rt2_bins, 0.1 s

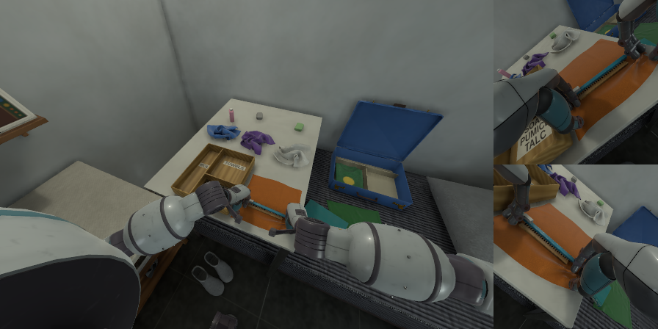R 477 -36 20, -1 0 -100, 99 15 -1, 15, tips 22 41 153, 30 76 154, 6 77 154. L 475 180 21, -2 0 -100, -98 19 2, 24, tips 21 -36 154, 30 -79 155, 6 -81 154. Base. Head 22 49. Camera 172 29 690, 61 25 -75, 37 -93 0

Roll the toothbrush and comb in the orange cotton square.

0 128 128 128 128 128 128 219 128 128 128 128 128 128 128 128 128 127 128 128 128 128 128 159 128 130 128 128 124 128 128 126 128 128 128 128 128 128
